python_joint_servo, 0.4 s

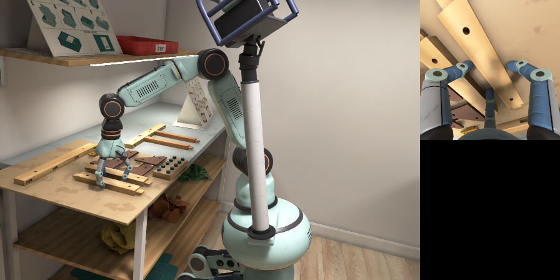R joints -33 13 98 -9 58 9, 407 251 29, 0 0 -100, 88 48 0, 69, tips 0 -43 146, 36 21 146, -37 21 146. Torso joints 69. Base. Camera -146 1157 534, 23 -92 -31, -95 -28 12
arm.servo_j([-0.582, 0.227, 1.716, -0.149, 1.012, 0.149])
arm.gripper.move(0.069)
arm.move_thumb(0.000, -0.043, 0.146)
arm.move_index(0.036, 0.021, 0.146)
arm.move_middle(-0.037, 0.021, 0.146)
torso.move(0.069)
base.move(0.000, 0.000, 0.000)

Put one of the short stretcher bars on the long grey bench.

arm.servo_j([-0.581, 0.232, 1.726, -0.151, 0.995, 0.150])
arm.move_thumb(0.000, -0.042, 0.147)
arm.move_index(0.037, 0.021, 0.146)
